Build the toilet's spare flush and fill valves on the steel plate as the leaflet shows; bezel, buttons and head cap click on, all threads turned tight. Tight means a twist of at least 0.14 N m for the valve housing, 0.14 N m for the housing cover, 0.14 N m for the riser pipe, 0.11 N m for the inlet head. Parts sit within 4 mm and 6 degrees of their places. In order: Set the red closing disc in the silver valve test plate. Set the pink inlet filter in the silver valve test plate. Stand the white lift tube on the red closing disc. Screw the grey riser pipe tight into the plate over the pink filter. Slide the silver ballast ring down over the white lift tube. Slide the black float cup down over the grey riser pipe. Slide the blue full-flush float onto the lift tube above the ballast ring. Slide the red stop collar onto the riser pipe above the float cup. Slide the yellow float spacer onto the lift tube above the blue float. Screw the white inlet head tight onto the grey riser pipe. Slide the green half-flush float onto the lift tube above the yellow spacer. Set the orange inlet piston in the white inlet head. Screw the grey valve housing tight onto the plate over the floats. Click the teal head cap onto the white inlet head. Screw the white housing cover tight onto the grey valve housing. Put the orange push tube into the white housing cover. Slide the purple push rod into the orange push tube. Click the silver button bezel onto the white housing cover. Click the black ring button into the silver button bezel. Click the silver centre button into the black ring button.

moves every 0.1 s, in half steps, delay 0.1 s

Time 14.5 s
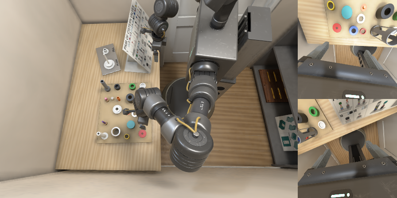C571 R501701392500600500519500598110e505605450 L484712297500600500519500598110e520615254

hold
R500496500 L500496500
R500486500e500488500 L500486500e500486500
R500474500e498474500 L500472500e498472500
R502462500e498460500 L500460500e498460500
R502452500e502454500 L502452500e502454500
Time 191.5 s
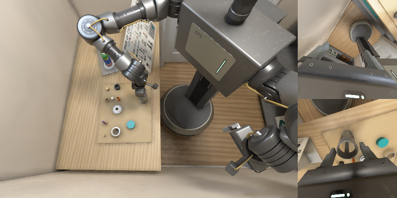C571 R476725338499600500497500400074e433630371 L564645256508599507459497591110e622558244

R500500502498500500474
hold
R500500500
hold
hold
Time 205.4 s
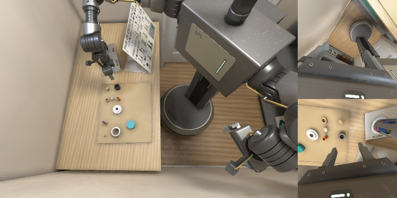C571 R430719365500600500464500593066e427625420 L564645256508599507459497591110e622558245

R541536399500470500500
R539532401498470500500
R539534401498472500500
R539534401500472500500
R539536399500472500500
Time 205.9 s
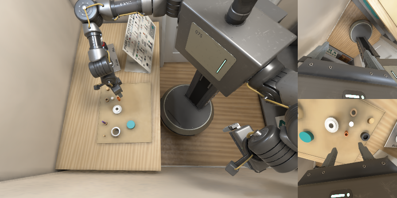C571 R440728339500600500441500581066e427632391 L564645256508599507459497591110e621558244

R539536399498474500500
R539536403498476500500
R539536403500478502500
R539538407500482502500e551526405
R537536411498486500500e553524413
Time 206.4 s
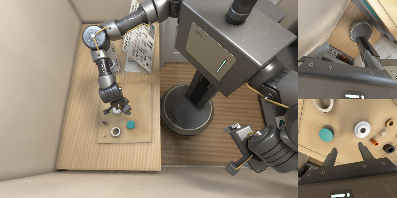C571 R450738313500600501424500565066e436640364 L564645256508599507459497591110e621558244

R529532424498490500500
R519522450
R510516472
R504508490
R500502498
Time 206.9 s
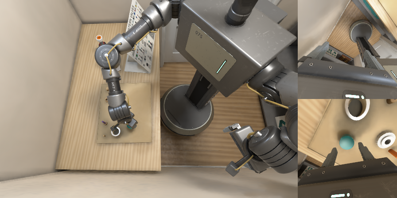C571 R457745296500600500419500559066e448646348 L564645256508599507459497591110e622558244

hold
hold
R498510500
R496524498
R498538500
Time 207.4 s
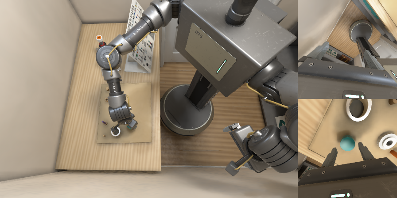C571 R457747295500600500419500559066e448646347 L564645256508599507459497591110e622558244

R500542500
R500534500
R500522500
hold
hold
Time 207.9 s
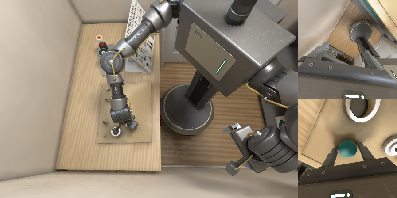C571 R457755295500600500419500559066e451653346 L564645256508599507459497591110e622558244

hold
R498500500500500500474
hold
hold
R502500502
hold
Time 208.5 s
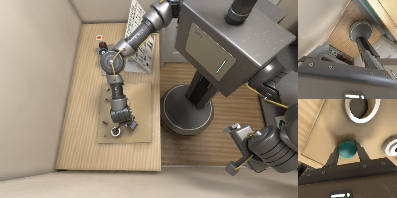C571 R456755295500600500419500559051e451653346 L564645256508599507459497591110e622558244

hold
hold
hold
R498486504
R494470514
R483454544e457460541
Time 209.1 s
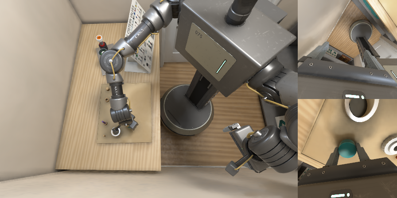C571 R456753296500600500419500559051e450652347 L564645256508599507459497591110e622558244

R473446574e441452565
R465446592e437452583
R463450597e441458595
R463452599e449460595
R463454601e457462597
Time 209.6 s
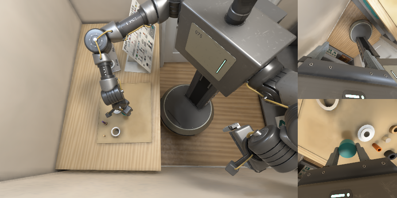C571 R449740316500600499419500559051e436641364 L564645256508599507459497591110e622558244

R461456603e463462601
R463460603e469466604
R463460603e476468608 Le502504502
R461460603e484466610
R461462601
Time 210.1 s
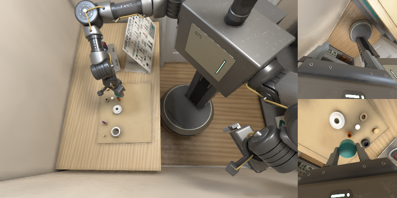C571 R439729343500600500419500559051e427632392 L564645256508599507459497591110e622559245

R463466603
R461462603
R461464603
R463468603e521480602
R460468605e527480604
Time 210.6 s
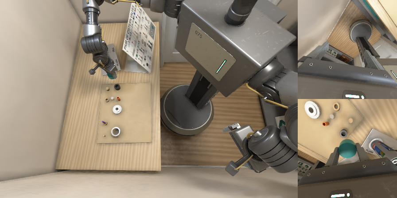C571 R428720370500600500419500559051e428625422 L564645256508599507459497591110e622558244

R461468603e533486602
R461470603e537492595
R461472603
R460472605
R460474605
